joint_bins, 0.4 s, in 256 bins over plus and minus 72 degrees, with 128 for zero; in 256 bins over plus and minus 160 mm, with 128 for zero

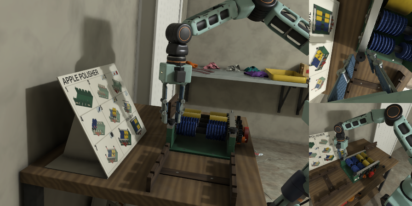R joints 14 53 49 80 -42 65 -79, 592 157 117, 0 0 -100, -86 -50 0, 36. Torso joints 366. Base. Camera 473 1152 400, 17 -96 -23, -98 -20 7

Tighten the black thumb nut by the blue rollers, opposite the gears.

130 131 133 128 123 131 108 34 129 128 128 128
